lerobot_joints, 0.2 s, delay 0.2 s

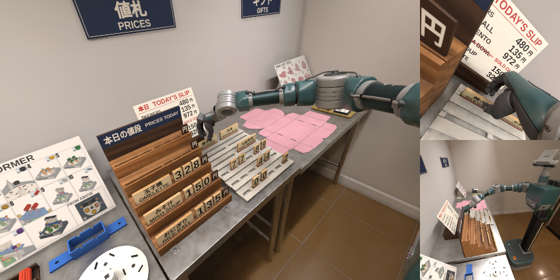R joints 79 30 -89 70 47 -52 54, 744 -115 81, 13 0 -99, 99 1 13, 22, tips 15 28 124, 24 65 126, 7 65 125, -10 40 66, -22 39 59. Torso joints 693. Base. Camera 152 292 519, 68 -49 -54, -63 -77 -9
{"j1.pos": 78.9, "j2.pos": 30.2, "j3.pos": -88.5, "j4.pos": 70.3, "j5.pos": 47.1, "j6.pos": -51.9, "j7.pos": 54.5, "grip.pos": 23, "thumb_x.pos": 14.8, "thumb_y.pos": 28.3, "thumb_z.pos": 124.2, "index_x.pos": 23.6, "index_y.pos": 65.3, "index_z.pos": 125.6, "middle_x.pos": 6.6, "middle_y.pos": 65.3, "middle_z.pos": 125.3, "ring_x.pos": -10.0, "ring_y.pos": 40.2, "ring_z.pos": 65.9, "little_x.pos": -21.5, "little_y.pos": 39.1, "little_z.pos": 59.4, "t1.pos": 693.5, "forward.pos": 0.0, "left.pos": 0.0, "turn_left.pos": 0.0}

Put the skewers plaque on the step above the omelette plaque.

{"j1.pos": 77.1, "j2.pos": 29.6, "j3.pos": -88.6, "j4.pos": 69.1, "j5.pos": 45.5, "j6.pos": -50.4, "j7.pos": 55.2, "grip.pos": 19, "thumb_x.pos": 14.8, "thumb_y.pos": 30.3, "thumb_z.pos": 124.2, "index_x.pos": 23.6, "index_y.pos": 63.3, "index_z.pos": 125.6, "middle_x.pos": 6.6, "middle_y.pos": 64.3, "middle_z.pos": 125.2, "ring_x.pos": -10.0, "ring_y.pos": 40.2, "ring_z.pos": 65.9, "little_x.pos": -21.1, "little_y.pos": 39.3, "little_z.pos": 59.1, "t1.pos": 693.5, "forward.pos": 0.1, "left.pos": -0.2, "turn_left.pos": 0.0}
